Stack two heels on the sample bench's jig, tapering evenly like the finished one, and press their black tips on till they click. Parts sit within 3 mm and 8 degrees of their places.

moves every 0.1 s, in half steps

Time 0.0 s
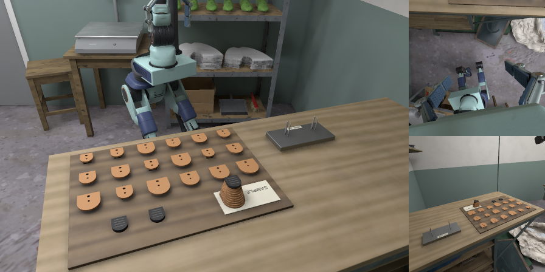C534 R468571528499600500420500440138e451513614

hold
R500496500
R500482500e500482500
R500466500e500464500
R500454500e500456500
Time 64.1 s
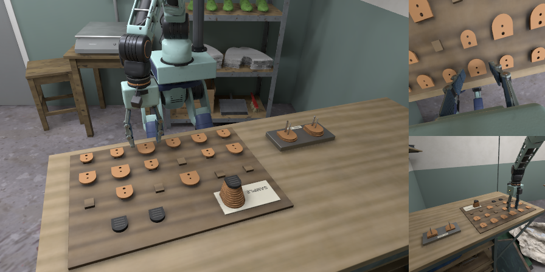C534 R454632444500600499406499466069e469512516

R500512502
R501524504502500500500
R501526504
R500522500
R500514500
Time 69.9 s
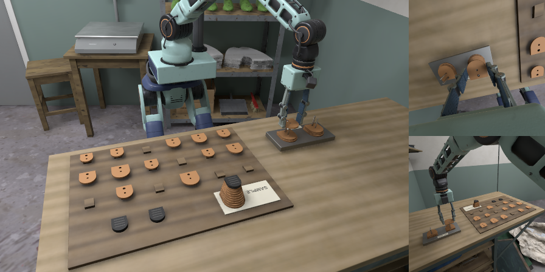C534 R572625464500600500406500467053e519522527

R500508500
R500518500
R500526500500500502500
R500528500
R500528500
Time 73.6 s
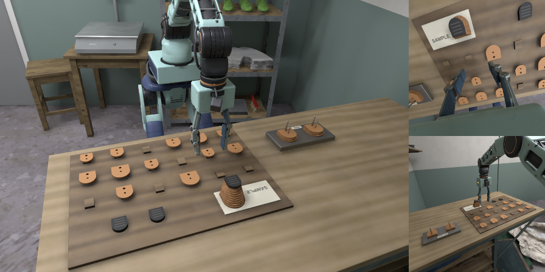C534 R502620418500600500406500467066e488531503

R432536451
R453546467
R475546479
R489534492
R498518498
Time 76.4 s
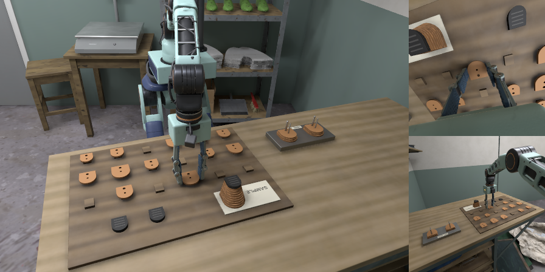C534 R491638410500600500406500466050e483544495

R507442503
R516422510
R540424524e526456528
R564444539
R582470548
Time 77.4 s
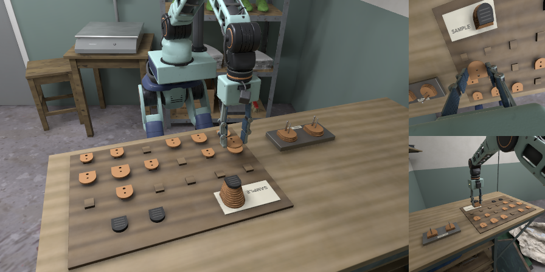C534 R521619428500600499406500466050e499525511

R591500555
R591500555
R591500555
R593502557
R591502555
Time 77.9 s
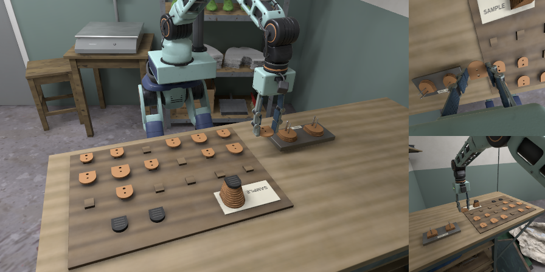C534 R549619444500600500406500467050e510523519

R589500554
R591500555
R591502555
R591500555
R591500555
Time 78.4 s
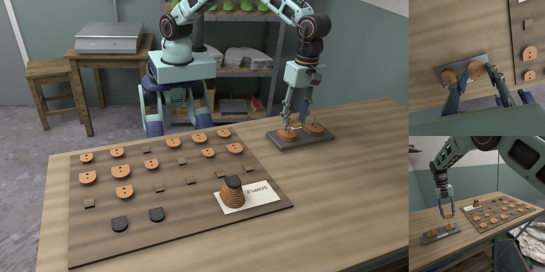C534 R574620459500600500406500467050e521525525

R591500555
R589502554
R573504544
R558508536
R538512523
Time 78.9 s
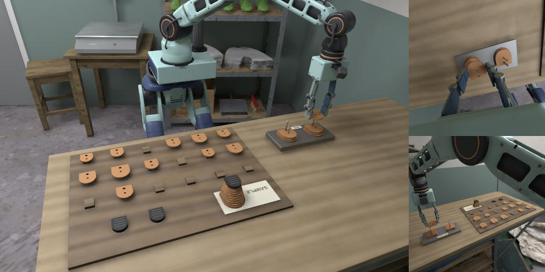C534 R596620472500600500406500467050e531532530

R520514511
R509508503
hold
R500502500
hold
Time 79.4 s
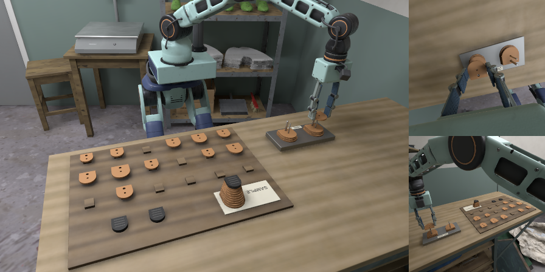C534 R598623473500600500406500467050e533534530

R500500500500500502500
hold
hold
hold
R498500502
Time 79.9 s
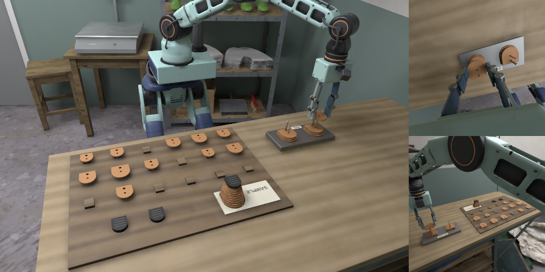C534 R598623473499600500406499467050e533535530

R496502503500498500500
R496504503
R498508500
R500510500
R500510500
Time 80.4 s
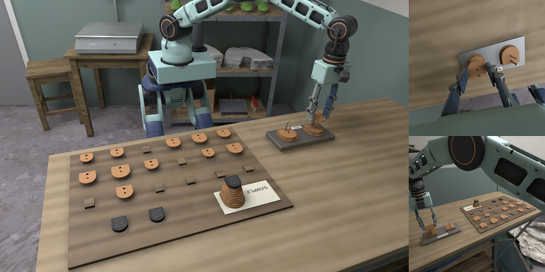C534 R598624474499600500406499466050e533535530

hold
R500502500
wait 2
R500506500
R498514500
R498522500
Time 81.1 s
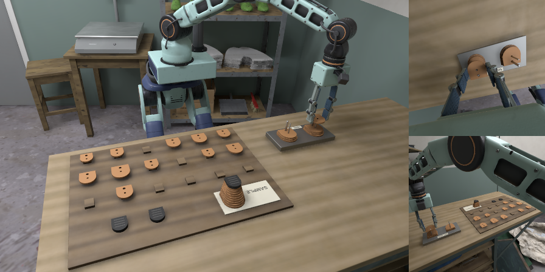C534 R598626474499600500406499466050e533535530

R500524500
R500526500
R500524500
R500518500
R500514500
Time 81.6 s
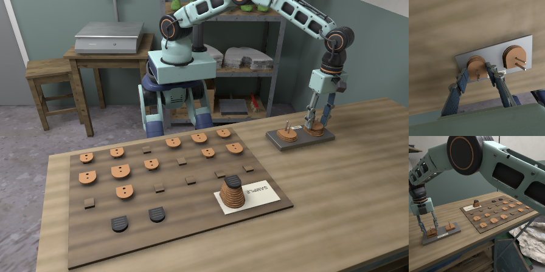C534 R598632474499600500406499466050e534537529

hold
hold
hold
R500500500500500500516
hold
hold
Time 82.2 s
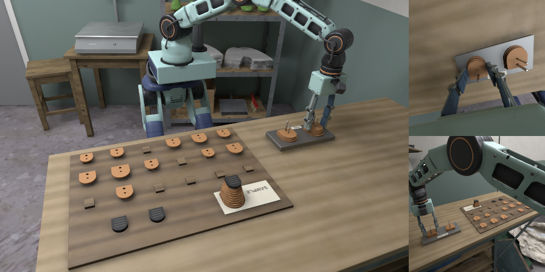C534 R598633474499600500406499466058e534537529

hold
hold
hold
R500492500
R500476500
R491454497
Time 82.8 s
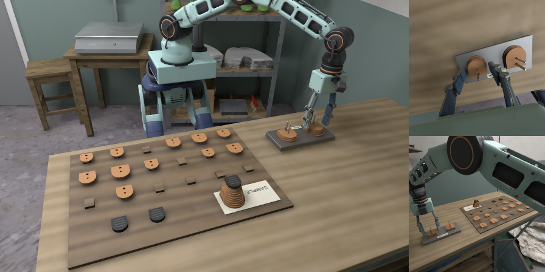C534 R598631474499600500406499466067e534536529

R476434491
R451438481
R421466469
R401492462
R395498461
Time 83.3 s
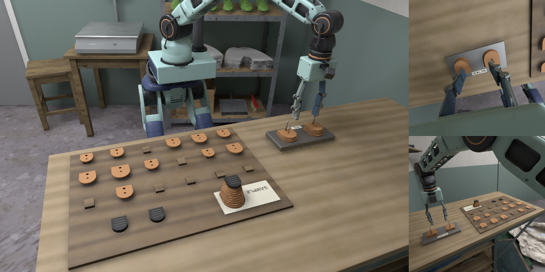C534 R582620468500600500406500466067e523524529

R395498461
R395500461
R395502459
R397500461
R395498461e460482492
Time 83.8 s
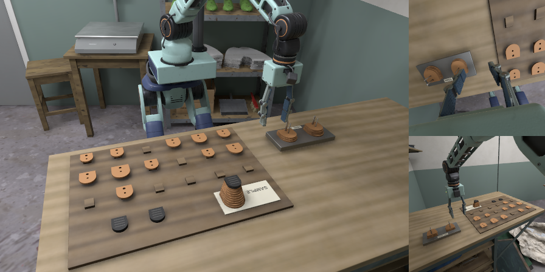C534 R556620458500600500406500466067e509515526

R395500461
R395500459
R397500461
R397498461
R397498461
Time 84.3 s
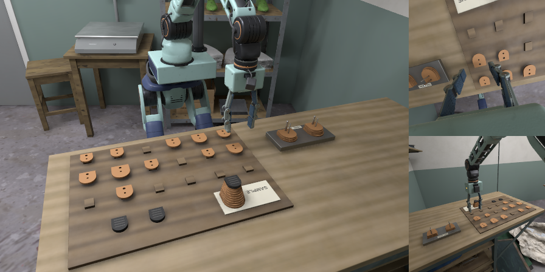C534 R524619447500600500406500466067e498513523

R395500461500502500500
R393502461
R395500461
R397500459
R397498459
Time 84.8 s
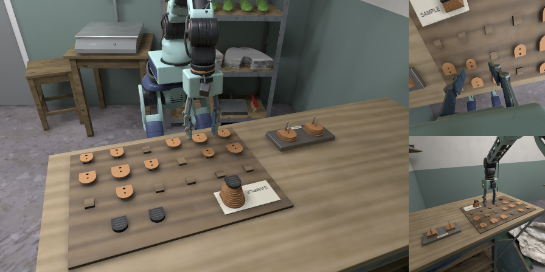C534 R495619436500600501406500467067e486514517

R397500461
R395500461
R397500461
R395500461
R397502461
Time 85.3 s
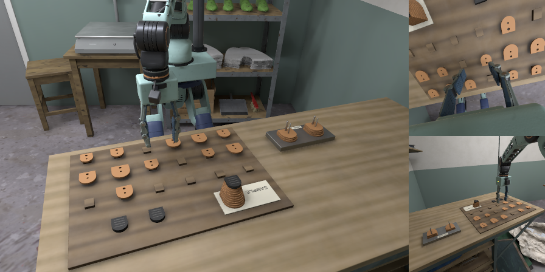C534 R467619426500600501406501467067e474520509

R395508461
R397520461
R416532468
R440546477
R463548485
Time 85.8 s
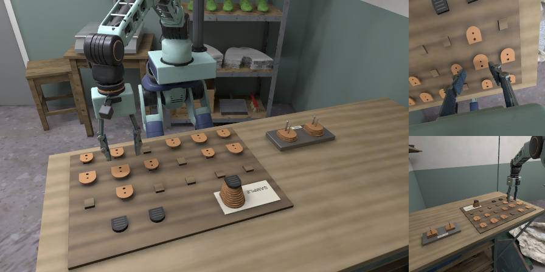C534 R443626417500600501406501467067e461533500

R485536492
R496520499
R500510500
hold
hold
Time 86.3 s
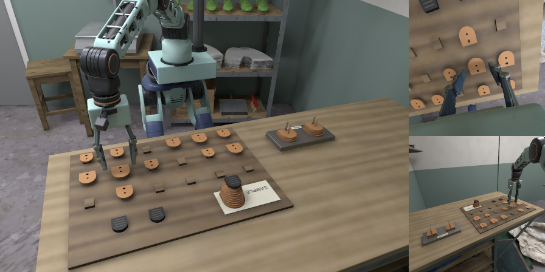C534 R441632416500600501406500467067e460536498

hold
hold
R502512498498500500500
R503526495
R504530497
R502526498
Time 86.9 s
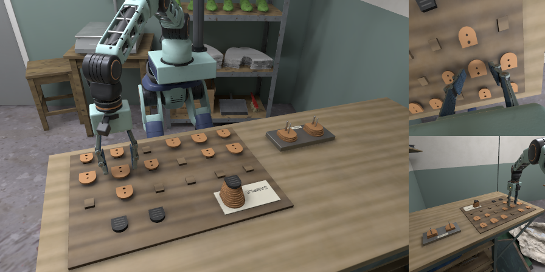C534 R441636416500600500406500467067e460538497

R500516500
R500508500
hold
hold
hold
R500500500500498502476
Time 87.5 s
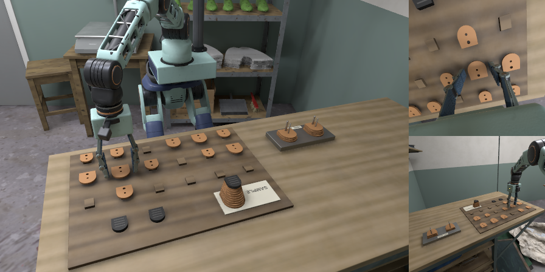C534 R441638416500600500406500467067e460538497

hold
R500500500500500500500
R498500500
hold
hold
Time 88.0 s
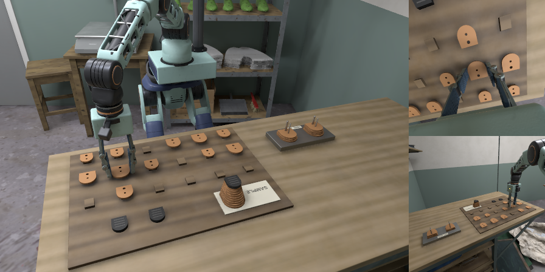C534 R441638416499600500406499466051e461539497

R500492500
R500478500
R504454501
R511428504
R530422514
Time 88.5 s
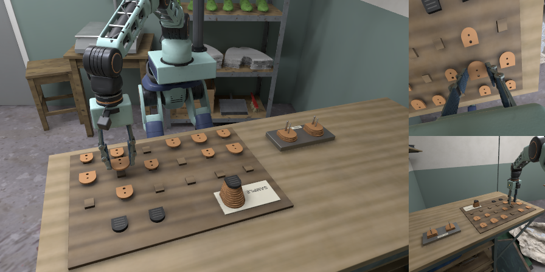C534 R442629416499600499406499466050e461534499

R558434526
R584458532
R596482536
R601498540
R601502540e553468531
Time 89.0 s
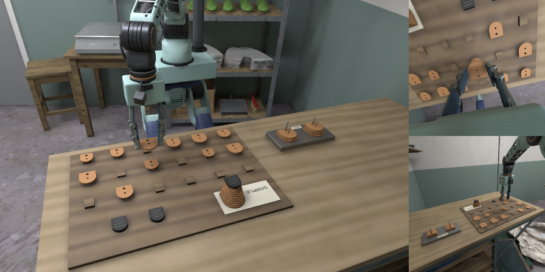C534 R461619423499600499406499466050e473520508

R601500540
R601502540
R599502540
R601502540
R603500539
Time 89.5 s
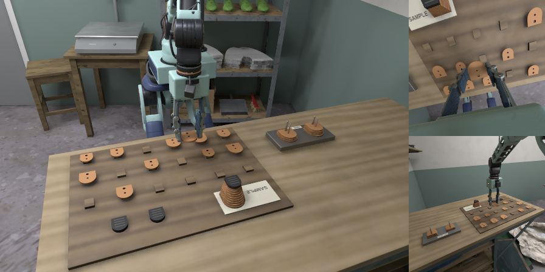C534 R489619434499600499406499466050e485514516

R603500539
R603500539
R601500540
R601502540
R601502540
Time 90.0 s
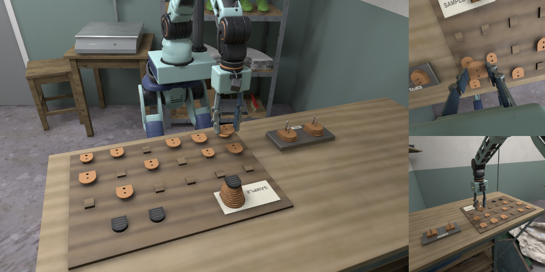C534 R520619446499600499406499466050e496512523

R601502540502498498500
R603500541
R601500540
R599500538
R599500538
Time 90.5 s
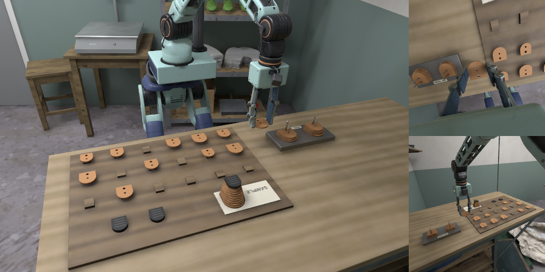C534 R545620455499600500406499465050e507514527

R599502538
R592504537
R575506531
R556508522
R532514511
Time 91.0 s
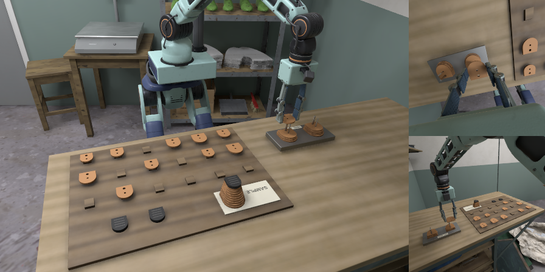C534 R570621465499600500406499465050e518520529

R515512504
R504506501
hold
R500500500
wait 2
R502500498500502502500
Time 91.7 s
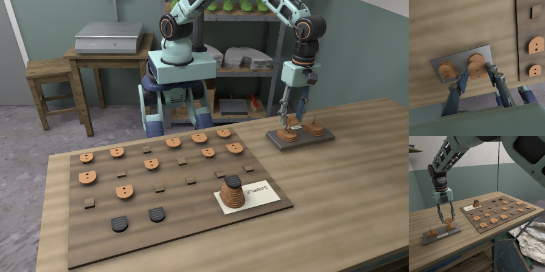C534 R572623465500600500406500465050e519521529

R503502493
R501504494
R500506498
R500508500
R500510502
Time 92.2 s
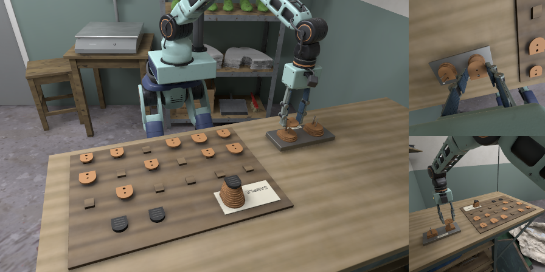C534 R572624464499600500406499466050e520522528

hold
R500502500
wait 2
R500508500
R500516500
R500522500
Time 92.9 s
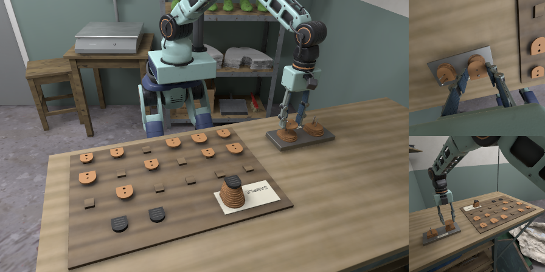C534 R572627465499600500406499466050e520523527

R500524500
R500524500
R500522500
R500516500
R500512500
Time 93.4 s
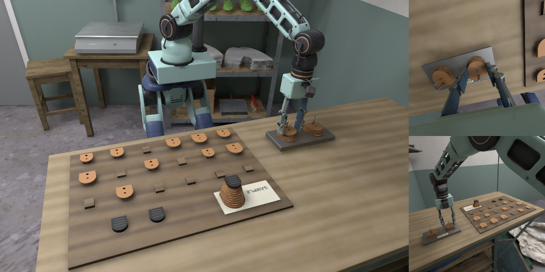C534 R572632465499600500406499466050e521525526

R500506500
hold
hold
R500500500500500500513
hold
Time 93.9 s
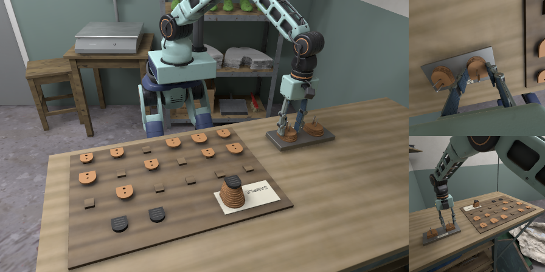C534 R572633465499600500406499466053e522525526

hold
hold
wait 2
R500494500
R500480500
R496460499
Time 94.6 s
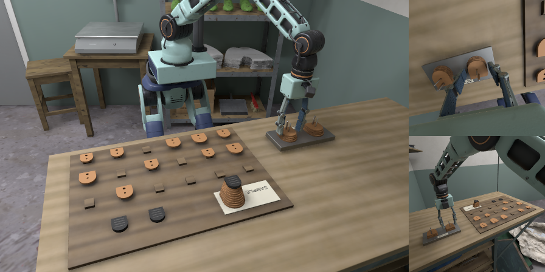C534 R572631465499600500406499466064e521525526

R485438496
R463438485
R431462474
R410486465e463476495
R405496461
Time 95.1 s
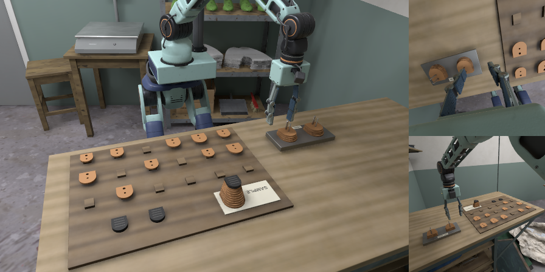C534 R559620459499600500406499466064e513517528

R403500460
R403504462
R408510463
R412522465
R429536470
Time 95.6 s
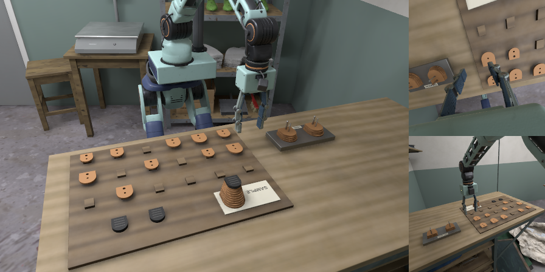C534 R533622449499600500406499466064e502514523

R450546479
R472544488
R489532496
R498518500
R500508500
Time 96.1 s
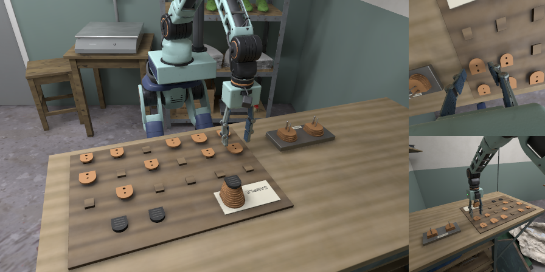C534 R526632446499600500406499466064e501517519

hold
hold
hold
hold
R500512500500500498500
R500524498
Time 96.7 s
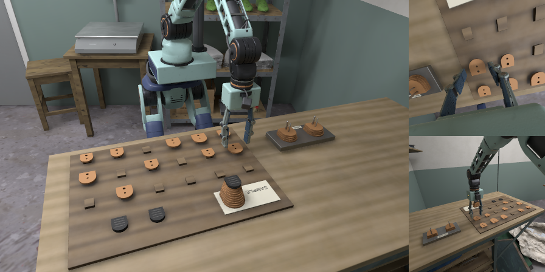C534 R525634446500600500406500466064e501518518

R498528498
R500524500
R500514500
R500506500
R500502500
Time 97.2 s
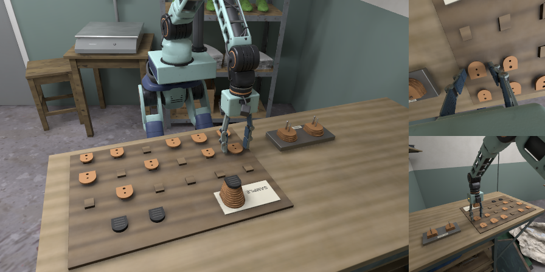C534 R525638446500600500406500466064e501520517

R500502500
hold
hold
R500500500500500500477
hold
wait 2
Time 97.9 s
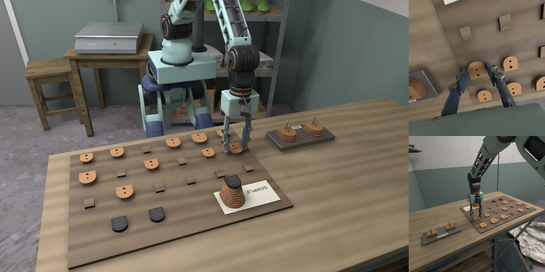C534 R525638446500600500406500466048e501520516

hold
hold
R500498500500500500492
R500486500
R500468502
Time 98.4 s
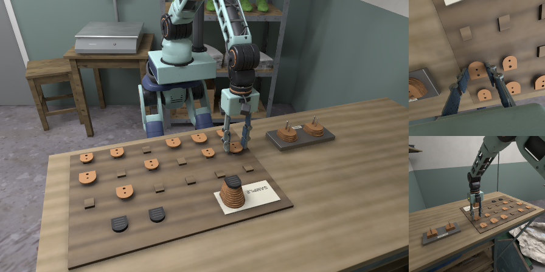C534 R525636446500600500406500466048e501519517

R507442503
R517426508
R543428518
R567444528
R588470535
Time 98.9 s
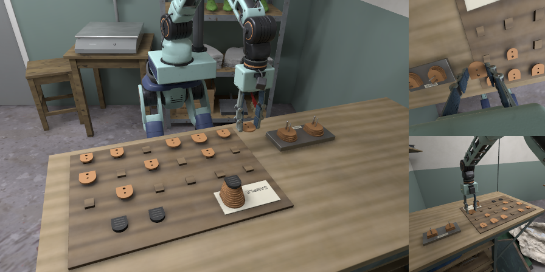C534 R537619451500600499406500466048e502513524

R596492536
R601500540
R601500540
R599500540500500498500
R599502540
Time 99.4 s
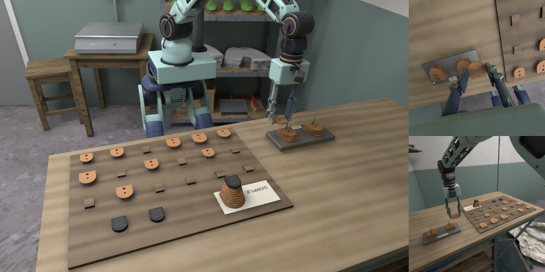C534 R564619461500600500406499466048e513517528

R601500540
R601500540
R599500538
R590502535
R579504531
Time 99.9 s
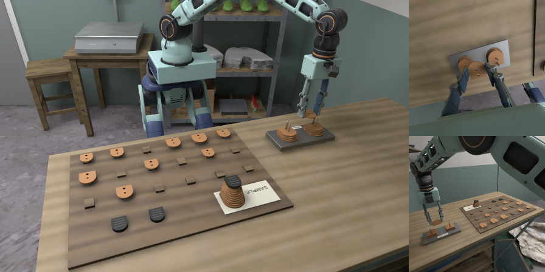C534 R590619471499600500406499466048e527527530

R562508525
R541510516
R521512507
R509510503
hold
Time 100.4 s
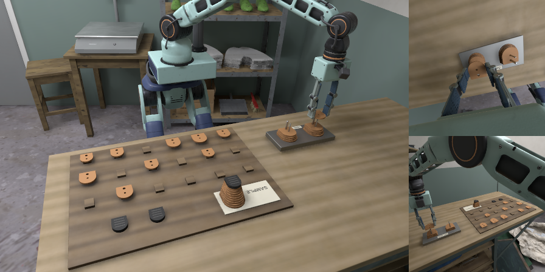C534 R598622474500600500406500466048e532533531

hold
hold
hold
R500504498502500500500
R499508496
R499510496
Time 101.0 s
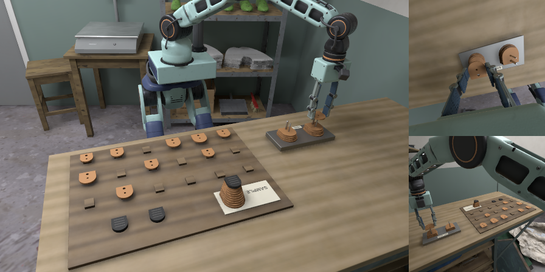C534 R598623474500600500406500466048e532534530

R502508500
R500510502
R500510502
hold
hold
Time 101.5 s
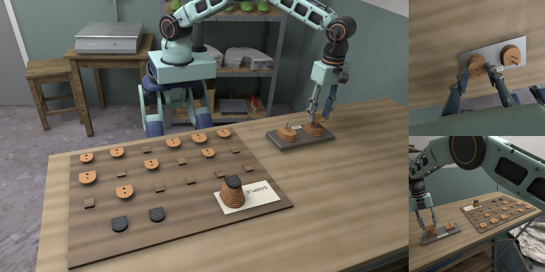C534 R598625474500600500406500466048e532534530

R500500500
hold
R500502500
R500510500
R500518500
R500524500
R500526500
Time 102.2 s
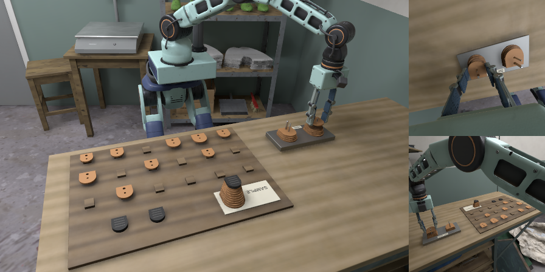C534 R598629474500600500406500466048e533535529

R500522500
R500516500
R500508500
hold
hold
R500502500500500500516
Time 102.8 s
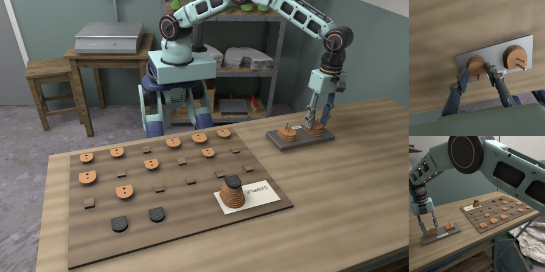C534 R598632474500600500406500466048e533536529

hold
hold
hold
hold
hold
R502490500
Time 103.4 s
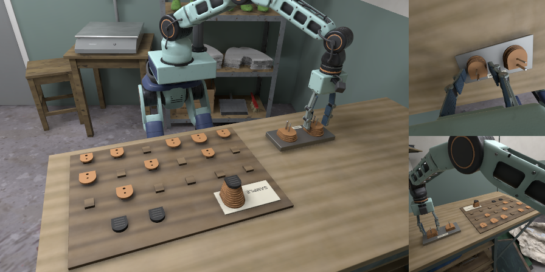C534 R598632474500600500406500466064e533537529

R500478500
R492458499
R475440496
R446446492
R417470488
